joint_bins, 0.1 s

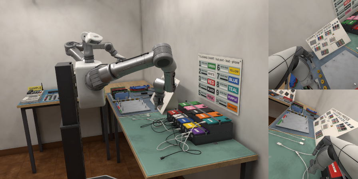R joints 103 55 -124 113 -61 11 168, 487 -62 106, -14 4 -99, 46 89 -3, 6, tips 17 35 123, 18 67 124, 7 47 80, -11 43 71. L joints 77 139 -73 129 -70 52 -169, 356 448 333, 0 0 -100, -100 0 0, 104, tips 9 10 133, 25 -112 135, 6 -113 135, -11 -113 131. Torso joints 711. Base. Camera -5 -1508 633, 22 95 -24, 97 -24 -5

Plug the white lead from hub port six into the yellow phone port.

144 111 105 137 148 100 135 16 128 128 128 128 128 128 128 128 128 128 128 128 128 128 129 128 128 129 129 255 128 128 128 128 128 128 128 128 128 128 128 128 127 128 128 128
